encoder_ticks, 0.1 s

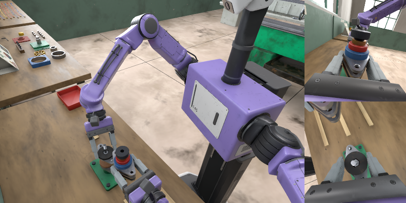R joints 139 9 24 94 31 -53 102, 525 -31 129, -3 57 -82, 100 4 -1, 58. L joints 106 70 58 119 38 -36 64, 489 93 197, 28 -96 0, -96 -28 0, 58. Torso joints 745. Base. Camera 566 435 718, -33 -71 -62, -92 39 4
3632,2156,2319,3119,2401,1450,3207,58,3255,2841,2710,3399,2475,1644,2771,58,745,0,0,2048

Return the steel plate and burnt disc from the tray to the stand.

3632,2157,2318,3123,2400,1456,3203,48,3254,2843,2712,3401,2479,1643,2768,48,745,0,0,2048
